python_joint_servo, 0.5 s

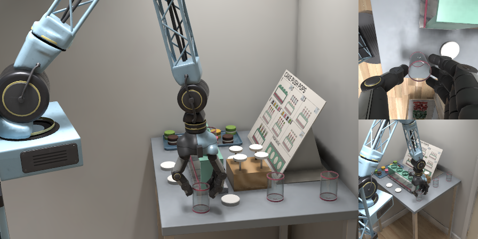R joints 9 33 -5 135 16 10 -13, 499 -107 76, 3 -1 -100, 96 -27 3, 45, tips 0 -33 175, 30 31 177, 0 35 178, -30 31 177. Torso joints 619. Base. Camera -34 -1367 761, 34 88 -33, 93 -37 -4
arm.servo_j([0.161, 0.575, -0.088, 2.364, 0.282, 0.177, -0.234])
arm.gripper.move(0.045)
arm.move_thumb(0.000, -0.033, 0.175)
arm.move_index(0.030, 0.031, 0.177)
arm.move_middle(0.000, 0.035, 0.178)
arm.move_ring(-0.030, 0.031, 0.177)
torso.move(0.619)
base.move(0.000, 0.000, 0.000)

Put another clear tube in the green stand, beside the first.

arm.servo_j([0.095, 0.460, -0.155, 2.376, 0.252, 0.284, -0.197])
arm.gripper.move(0.030)
arm.move_thumb(0.000, -0.026, 0.174)
arm.move_index(0.030, 0.027, 0.177)
arm.move_middle(0.000, 0.027, 0.176)
arm.move_ring(-0.030, 0.027, 0.177)
